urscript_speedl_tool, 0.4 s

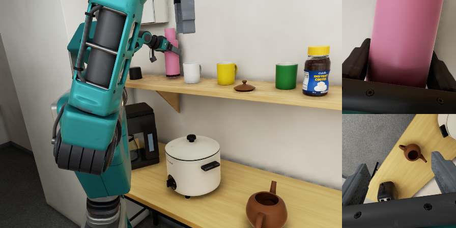R 35 6 695, 0 100 0, -12 0 99, 94. L 1 129 1456, 66 45 61, -68 0 73, 77. Camera 1394, -3 31 95, 100 8 0

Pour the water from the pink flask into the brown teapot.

speedl(in_tool([0.000, 0.000, 0.000, 0.00, 0.00, 0.00]), a=5) # right
rq_move(0) # right
speedl(in_tool([-0.052, -0.039, -0.109, 0.24, -0.05, 0.13]), a=5) # left
rq_move(72) # left
